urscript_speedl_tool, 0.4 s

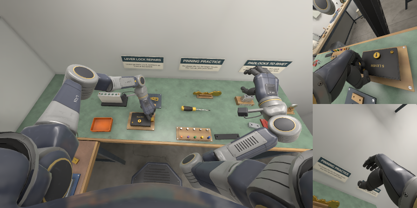R 382 383 356, 9 64 76, 7 -77 64, 50, tips 15 14 124, 21 79 126, 4 79 125, -12 80 122, -28 82 109. L -61 704 352, 0 100 1, -50 -1 86, 5, tips 18 -32 106, 18 -60 107, 6 -43 74, -10 -40 65, -21 -39 59. Base. Head 3 58. Camera 739, 0 85 53, 100 0 0

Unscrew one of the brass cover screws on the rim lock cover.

speedl(in_tool([-0.002, 0.001, 0.006, 0.00, 0.00, 0.00]), a=5) # right
rq_move(121) # right
set_thumb([0.000, 0.000, 0.000]) # right
set_index([0.000, 0.000, 0.000]) # right
set_middle([0.000, 0.000, 0.000]) # right
set_ring([0.000, 0.000, 0.000]) # right
set_little([0.000, 0.000, 0.000]) # right
speedl(in_tool([-0.002, -0.002, 0.002, 0.01, 0.02, 2.12]), a=5) # left
rq_move(254) # left
set_thumb([-0.003, -0.014, 0.001]) # left
set_index([0.000, 0.013, 0.000]) # left
set_middle([0.000, 0.000, 0.000]) # left
set_ring([0.000, 0.000, 0.000]) # left
set_little([0.001, 0.000, 0.004]) # left
set_base([0.001, 0.000, 0.000])
set_head([0.00, 0.00])
